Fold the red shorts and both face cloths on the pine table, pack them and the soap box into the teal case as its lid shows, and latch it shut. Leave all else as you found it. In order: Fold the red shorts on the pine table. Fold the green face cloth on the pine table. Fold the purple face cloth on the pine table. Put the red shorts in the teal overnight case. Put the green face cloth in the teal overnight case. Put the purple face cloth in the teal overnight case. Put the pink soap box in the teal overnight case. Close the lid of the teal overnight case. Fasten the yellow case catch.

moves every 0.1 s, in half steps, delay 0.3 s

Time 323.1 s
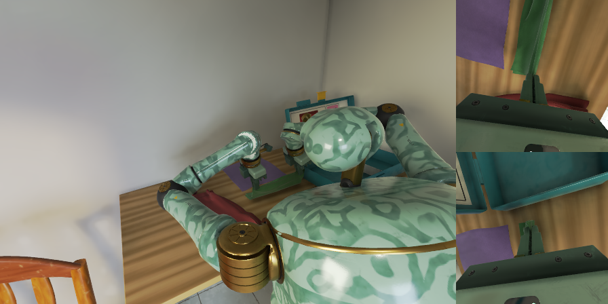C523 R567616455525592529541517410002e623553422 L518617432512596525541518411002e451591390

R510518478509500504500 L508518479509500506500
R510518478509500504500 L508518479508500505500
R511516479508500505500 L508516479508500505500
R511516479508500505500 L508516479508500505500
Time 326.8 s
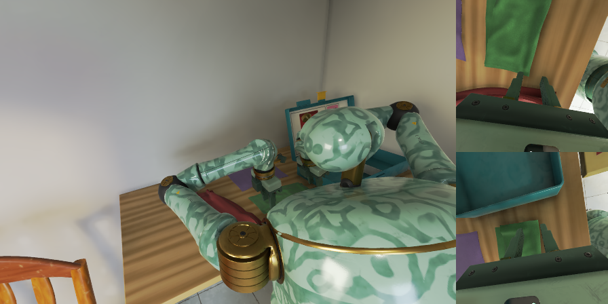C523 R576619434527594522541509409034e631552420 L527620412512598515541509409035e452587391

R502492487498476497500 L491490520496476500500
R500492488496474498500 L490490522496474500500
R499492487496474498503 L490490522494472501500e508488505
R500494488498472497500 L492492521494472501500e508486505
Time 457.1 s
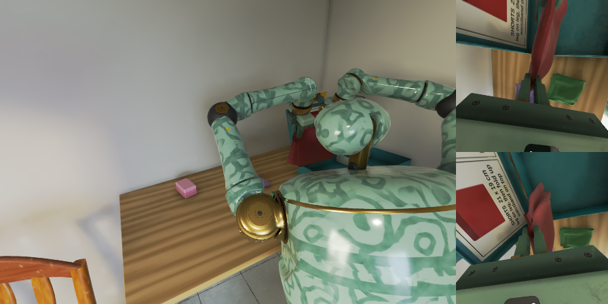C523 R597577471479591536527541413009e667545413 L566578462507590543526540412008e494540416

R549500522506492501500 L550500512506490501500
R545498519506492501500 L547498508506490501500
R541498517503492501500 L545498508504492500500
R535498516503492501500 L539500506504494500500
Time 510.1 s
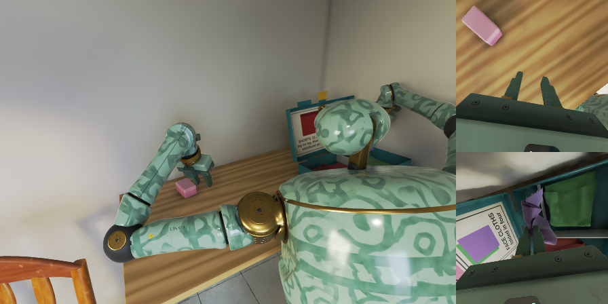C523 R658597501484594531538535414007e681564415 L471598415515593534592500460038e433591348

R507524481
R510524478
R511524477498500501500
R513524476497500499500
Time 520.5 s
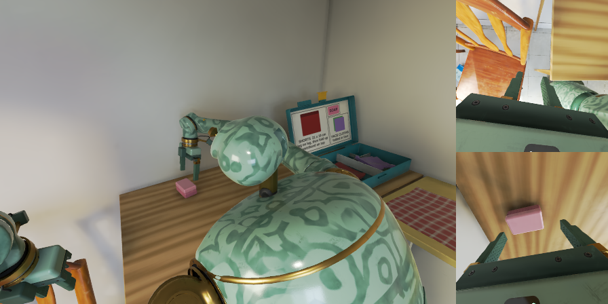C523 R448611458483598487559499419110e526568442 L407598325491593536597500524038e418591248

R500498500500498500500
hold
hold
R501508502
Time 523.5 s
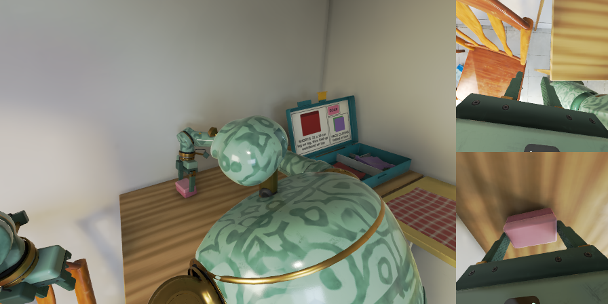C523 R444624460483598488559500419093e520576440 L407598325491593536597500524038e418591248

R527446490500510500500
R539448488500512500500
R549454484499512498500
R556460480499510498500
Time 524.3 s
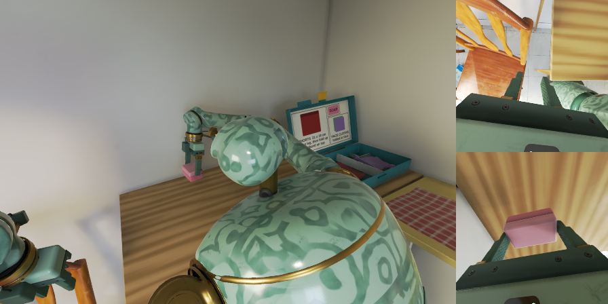C523 R456603456482598490551500414093e535563445 L407598325491593536597500524038e418591248

R564484477499506498500
R564486477498506501500
R561490477498508501500
R557492479499506498500
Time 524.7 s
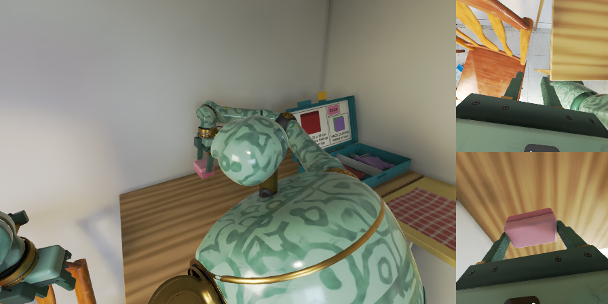C523 R470598451481598491544501410093e550561450 L407598325491593536597500524038e418591248

R554494481499504498500
R548496482499504498500
R542496484499504498500
R524498490
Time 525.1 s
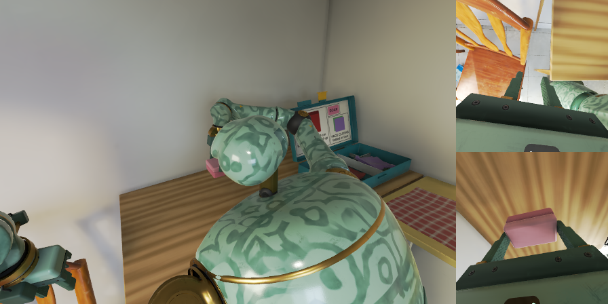C523 R483596446480598492539501408093e563561452 L407598325491593536597500524038e418591248

R510498496500502500500
hold
hold
hold
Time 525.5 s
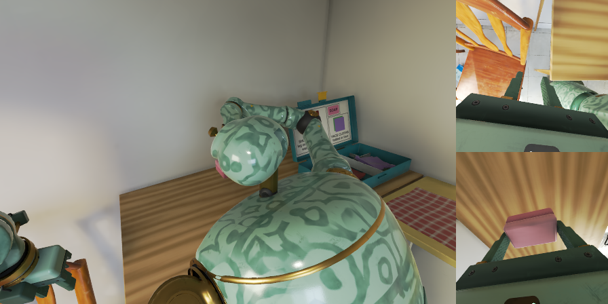C523 R491596443481598492537500407093e571561452 L407598325491593536597500524038e418591248

B500499493
B499496482
B499493470
B499491458
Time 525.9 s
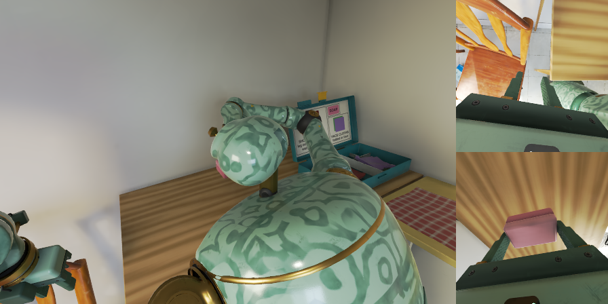C523 R491596443481598493536500407093e571561452 L407598325491593536597500524038e418591248

B498489447
B497487438
B497486431
B497485427
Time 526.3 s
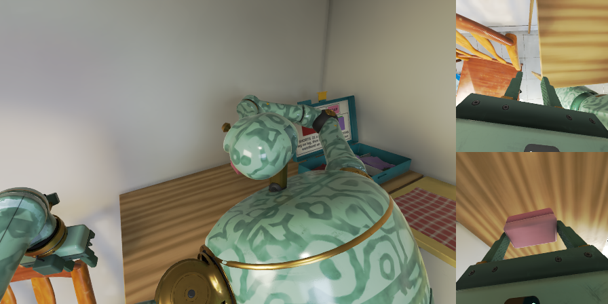C523 R509596450480598495526500403093e586561451 L412598341495593537599500514038e415591260

B497484425
B497483424
B497484426
B497485430
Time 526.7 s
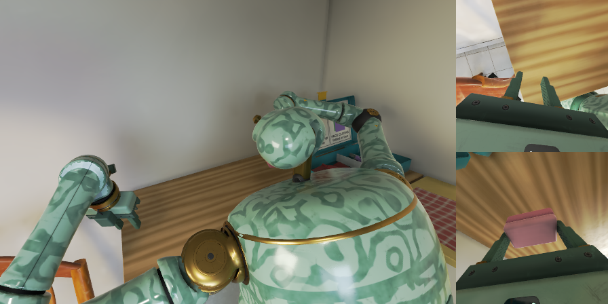C523 R545596458479598499505500400093e619562442 L428598372503593537600500493038e414591291

B497487437
B498489446
B499491457
B499493469
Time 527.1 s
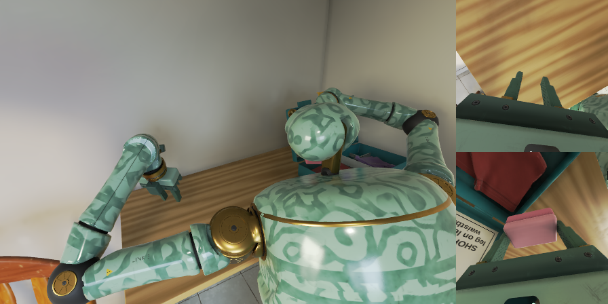C523 R580596458479598503486500401093e654562426 L448598396510593536596500474038e420591323

B499496481
hold
hold
R515498509500508500500 B500500500
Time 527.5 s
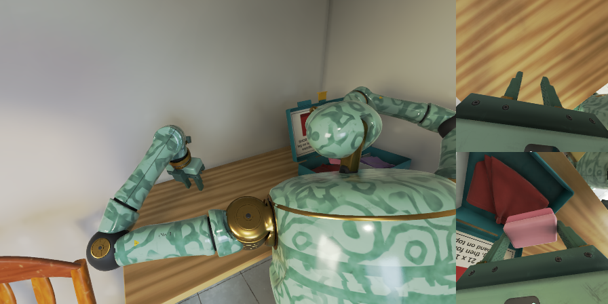C523 R605596454480598506472500404093e672562412 L465598411515593534592500460038e426591342

R537498522500516500500
R548500529500520500500
R548500532500522500500
R550500535502524499500
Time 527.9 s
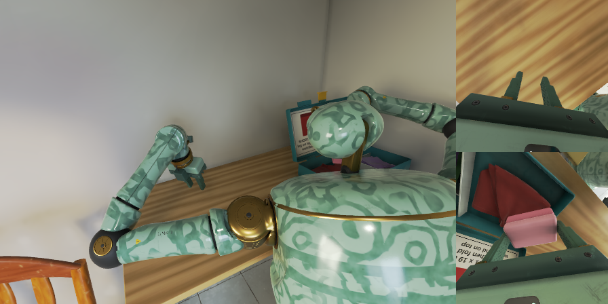C523 R608596455480598507467500405093e674562410 L466598412515593534591500460038e427591344

R553502540502526499500
R554504542500526500500
R555506544500528500500
R554506546502528499500
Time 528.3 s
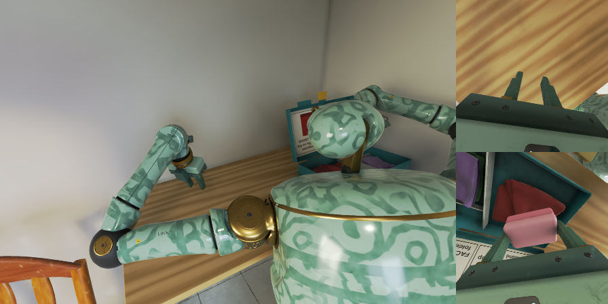C523 R619596462482598510452500412093e677563408 L466598412515593534591500460038e427591344

R554506549501528497500
R552510550501528497500
R550514551502528499500
R546520549502526499500
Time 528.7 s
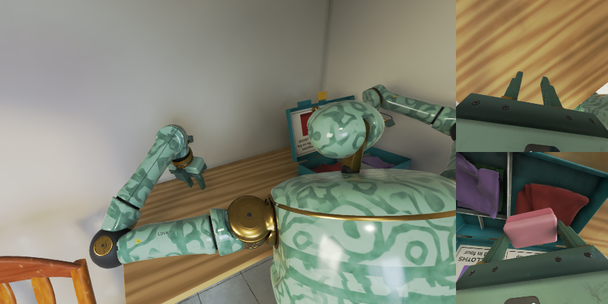C523 R631598473484598513435499424093e678564408 L466598412515593534591500460038e427591344

R543524551502526499500
R536526548502524499500
R533526546502522499500
R528524542502518499500
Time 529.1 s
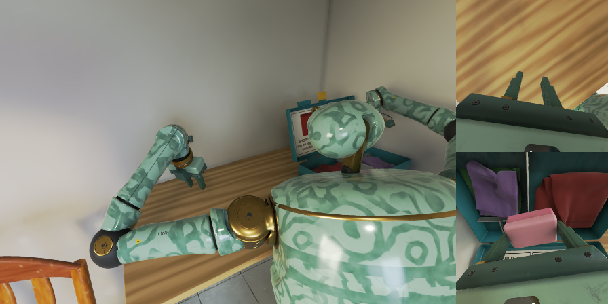C523 R641602484488598516420500439093e676566410 L466598412515593534591500460038e427591344

R524520535502516499500
R513512520500510500500
R504502507
hold
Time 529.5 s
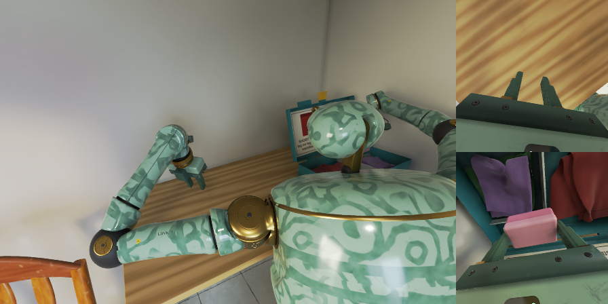C523 R648608494491598518412500453093e672568415 L466598412515593534591500460038e427591344

hold
R495498508
R492498517
R488500522502500499500
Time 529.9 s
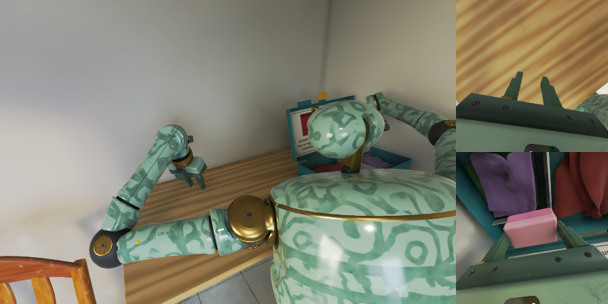C523 R650609496491598518411500455093e670569417 L466598412515593534591500460038e427591344

R489500523
R488500526
R488502526
R491512520502502499500
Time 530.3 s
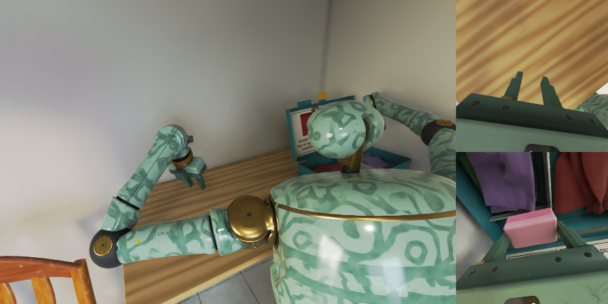C523 R648609500491598518410500455093e666569419 L466598412515593534591500460038e427591344

R494522513
R497526507
R497526502
R497524499
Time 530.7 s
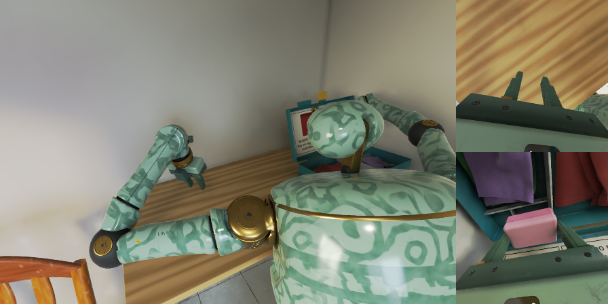C523 R645612505492598519410501456093e659570424 L466598412515593534591500460038e427591344

R500518500
R500510500
hold
hold
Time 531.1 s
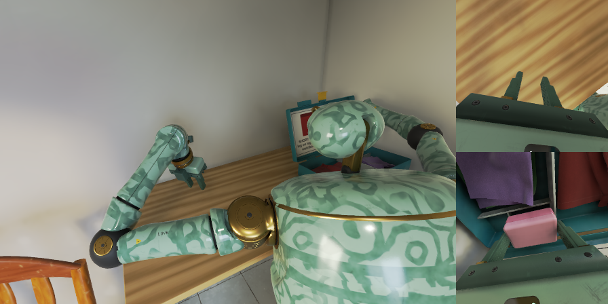C523 R645617505492598519410501456093e659573424 L466598412515593534591500460038e427591344

hold
R500500500499500503500
R500502500
R500504500498500504500
R500506500499500506500
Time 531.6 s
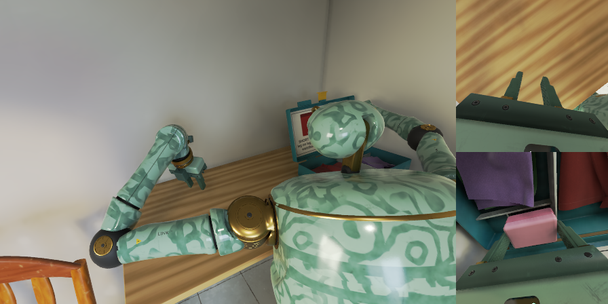C523 R645618506492598519410501456093e659574424 L466598412515593534591500460038e427591344

R500508500499500506500
R503506501499500506500
R503506501497500507500
R500506500497500507500
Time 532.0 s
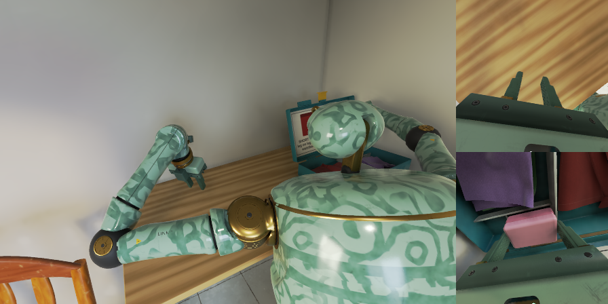C523 R645620506488598517410497456093e659575425 L466598412515593534591500460038e427591344

R500504500498500504500
R500502500498500504500
R500502500
hold
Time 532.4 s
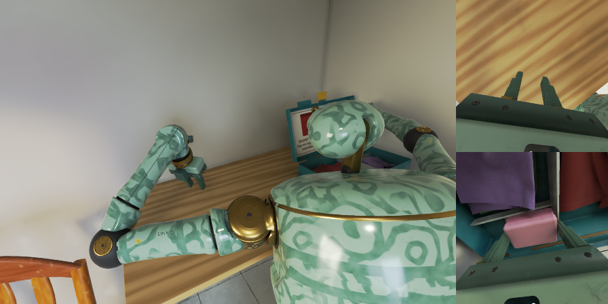C523 R645622506484597515411492456093e657577426 L466598412515593534591500460038e427591344

hold
R500500500502500499510
R500500500502500499504
hold
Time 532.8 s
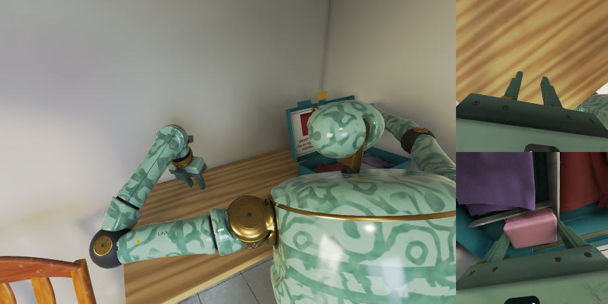C523 R645622506481597514411489456093e656577426 L466598412515593534591500460038e427591344

R503500501
R503500501499502498507
hold
hold
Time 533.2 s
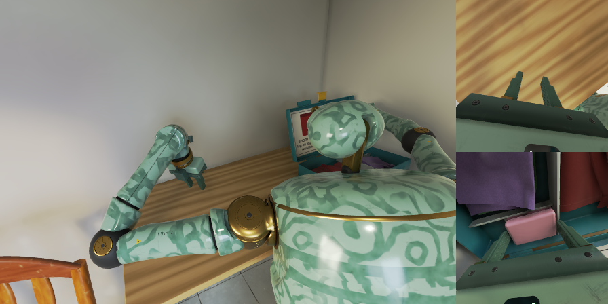C523 R645622506482597514411490456097e656577426 L466598412515593534591500460038e427591344

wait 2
R500498500
R499486498502500499500
R498468497504498495503
R498452492506498494500
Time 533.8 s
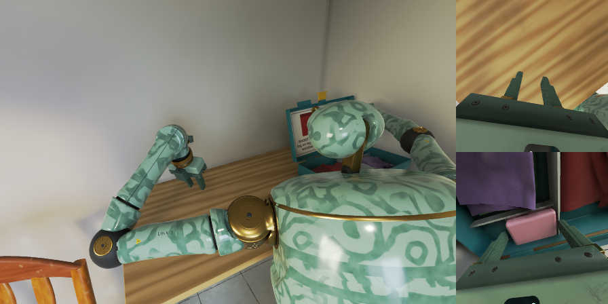C523 R645622506482597514411490456104e656577426 L466598412515593534591500460038e427591344

R494444487506500494500
R495442484507500496500
R493442481511500498500
R495446480512500500497
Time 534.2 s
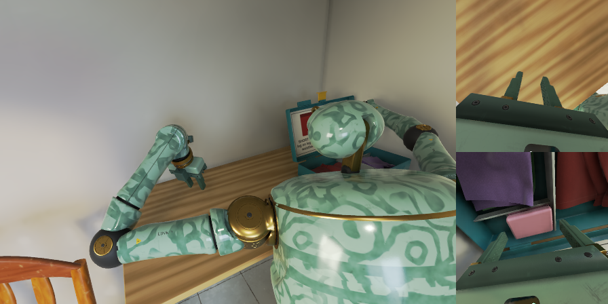C523 R645618506484598515411492455107e658574425 L466598412515593534591500460038e427591344

R496452479509500499500
R495466484507500500500
R498484492
hold
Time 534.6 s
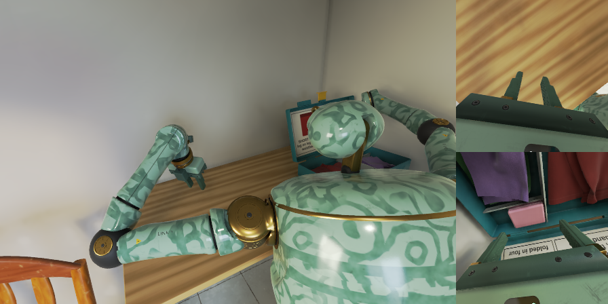C523 R644604502487596523411499455106e665568420 L466598412515593534591500460038e427591344

hold
R499498498
hold
hold
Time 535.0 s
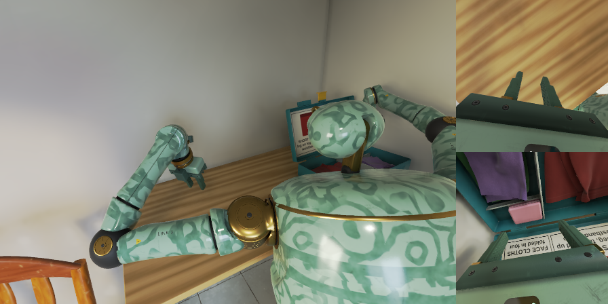C523 R643600500487596526410500455104e667566417 L466598412515593534591500460038e427591344

hold
R492478495503500501500
R481458493507500503500
R475446490510500505500
R475444490510500505500
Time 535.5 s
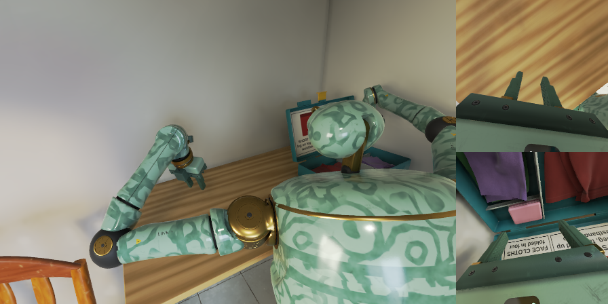C523 R643599500487596526411500455104e667566418 L466598412515593534591500460038e427591344

R470440490510500505500
R464438487511500507500
R460436485514500508500
R458434486514500508500
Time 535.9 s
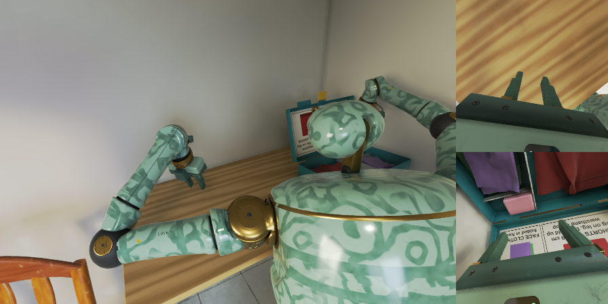C523 R638589498484593532410500455104e668562415 L466598412515593534591500460038e427591344

R452434487513500506500
R447438486513500506500
R444438490510500505500
R443440495509500504500
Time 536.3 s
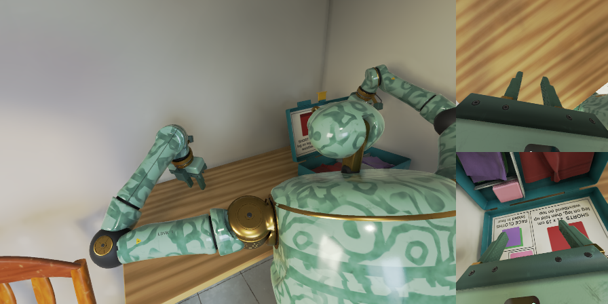C523 R629574495479588542410500456104e668558413 L466598412515593534591500460038e427591344

R437442501509500504500
R435446505509500506500
R435454509509500506500
R436460514509498504500
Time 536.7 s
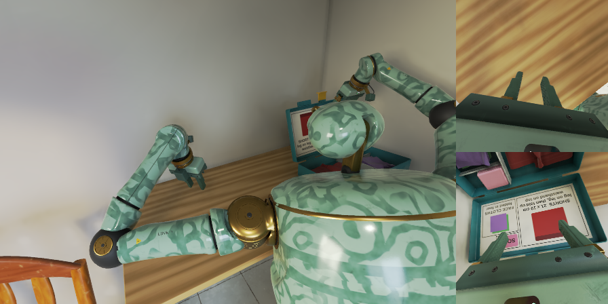C523 R616561493476584549410501456104e663553414 L466598412515593534591500460038e427591344

R435470521509500504500
R437480527509500504500
R444492534507500503500
R454496540
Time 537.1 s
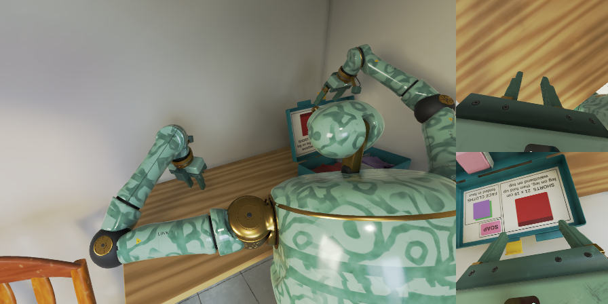C523 R602551496473580554411500455104e653548416 L466598412515593534591500460038e427591344

R461498543503500501500
R469500538
R483500522503500501500
R495500508
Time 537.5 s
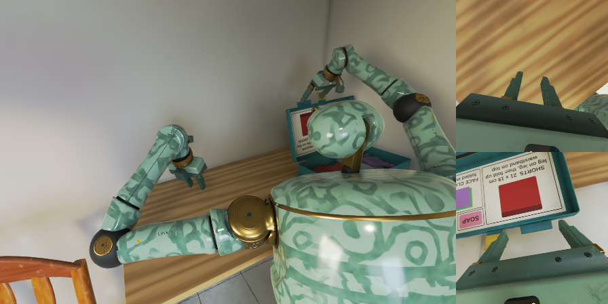C523 R590550504472578556410500455104e638546420 L466598412515593534591500460038e427591344

hold
hold
R499502503
R499508506500500500497
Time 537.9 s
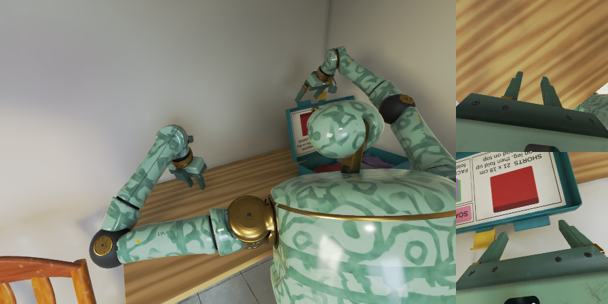C523 R587550508471577557411500455104e628547421 L466598412515593534591500460038e427591344

R497512507
R495514508
R494514509
R495514508500500500497
